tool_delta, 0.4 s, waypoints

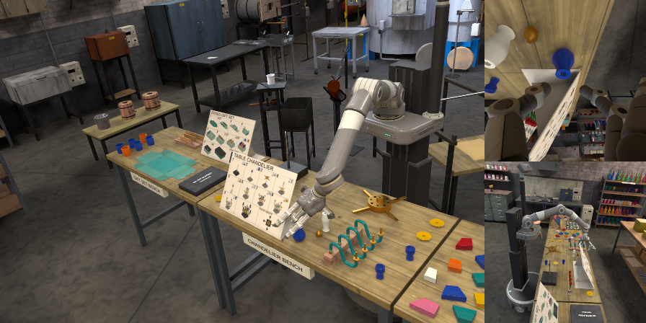R 110 971 1317, -38 85 37, -74 -4 -67, 49, tips 0 -37 176, 30 122 159, 0 35 178, -30 125 157. Base. Camera 1958, -6 46 89, 99 14 0

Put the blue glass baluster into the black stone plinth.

R496496525500500500501t500499500i500503498m500501500r500501500 B500500500
